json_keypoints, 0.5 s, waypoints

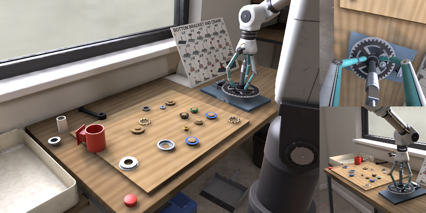R 158 -700 66, 0 0 -100, 72 -69 0, 46, tips 0 -29 199, 25 15 200, -25 15 200. Base. Camera 76 456 532, 33 -82 -46, -93 -37 0
{"arm": {"points": [157.8, -699.9, 185.6, 134.2, -676.7, 65.7, 182.0, -722.3, 65.6], "thumb": [0.0, -29.4, 199.3], "index": [25.4, 14.5, 199.6], "middle": [-25.4, 15.1, 199.7]}, "base": [0.0, 0.0, 0.000]}

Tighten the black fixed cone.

{"arm": {"points": [157.9, -700.0, 185.6, 139.6, -680.7, 65.6, 176.8, -718.2, 65.6], "thumb": [0.0, -23.4, 199.3], "index": [18.5, 10.5, 199.6], "middle": [-18.0, 10.7, 199.7]}, "base": [0.1, 0.0, 0.000]}
